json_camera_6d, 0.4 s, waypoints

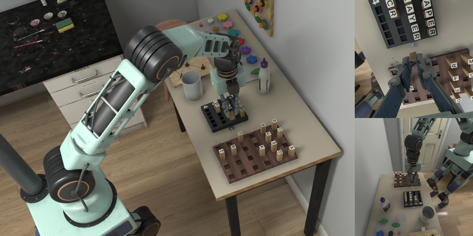R 180 -26 1304, 16 63 76, 94 -33 7, 13. Base. Camera 1126, -17 -62 -76
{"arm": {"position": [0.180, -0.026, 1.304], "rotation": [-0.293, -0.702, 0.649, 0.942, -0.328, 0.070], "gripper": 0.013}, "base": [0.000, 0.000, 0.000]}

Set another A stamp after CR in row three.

{"arm": {"position": [0.148, -0.050, 1.371], "rotation": [-0.292, -0.706, 0.645, 0.943, -0.326, 0.070], "gripper": 0.007}, "base": [0.000, 0.000, 0.000]}
